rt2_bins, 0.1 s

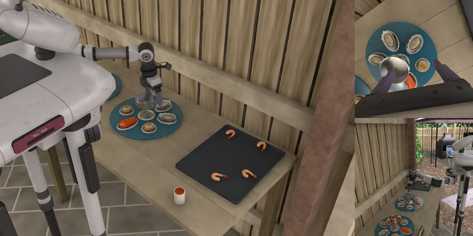R 683 70 153, 11 -4 -99, -36 -93 0, 100. Base. Camera -340 -847 1051, 64 49 -60, 61 -79 0

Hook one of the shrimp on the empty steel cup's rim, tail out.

0 122 108 128 125 119 115 116 128 128 128
